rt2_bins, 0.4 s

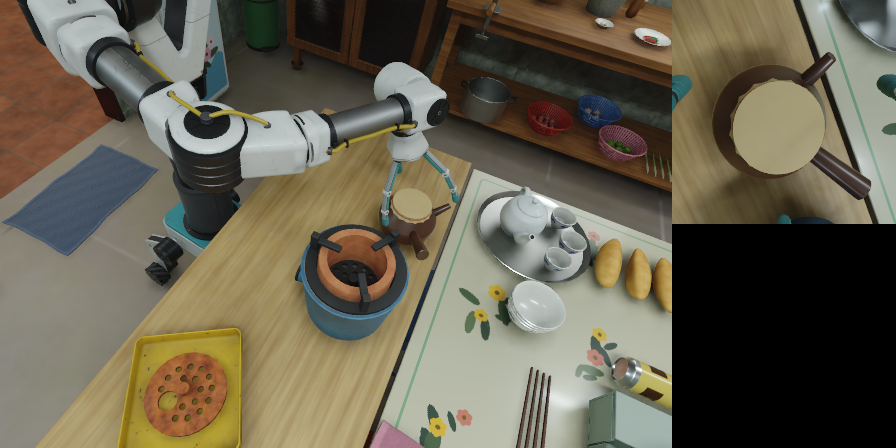R 637 99 868, 28 15 -95, 70 -71 10, 175, tips 0 -96 200, 84 49 200, -83 48 200. Camera 750 -540 1539, -26 55 -80, 84 53 9

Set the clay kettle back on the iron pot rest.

0 130 129 84 125 133 129 0 128 128 128 128 128 128 128 128 128
